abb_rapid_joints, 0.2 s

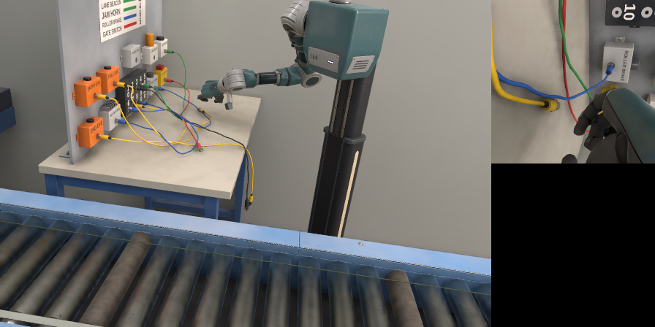R joints -45 20 31 124 -22 -72 19, 154 -546 900, -47 -59 -65, 79 -61 -1, 13, tips 18 27 106, 17 67 108, 7 43 74, -10 40 66, -21 39 59. Torso joints 804. Base. Camera 1139 989 1486, -56 -71 -43, -81 58 9
MoveAbsJ [-45.2,19.9,31.0,123.5,-22.5,-72.5,18.6], vmax, fine, tool0;
g_MoveTo 12.7;
Set_thumb [17.5,27.3,106.1];
Set_index [17.3,66.9,107.6];
Set_middle [6.6,43.2,74.1];
Set_ring [-10.3,40.4,66.1];
Set_little [-21.5,38.9,59.4];
Set_torso [803.7];
Set_base [0.0,0.0,0.0];

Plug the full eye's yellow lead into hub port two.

MoveAbsJ [-49.5,21.5,31.3,123.6,-20.5,-64.1,17.5], vmax, fine, tool0;
g_MoveTo 12.9;
Set_thumb [16.8,27.4,106.0];
Set_index [17.2,66.8,107.5];
Set_middle [6.6,43.2,74.2];
Set_little [-20.9,39.0,58.7];
Set_base [0.1,-0.1,0.0];
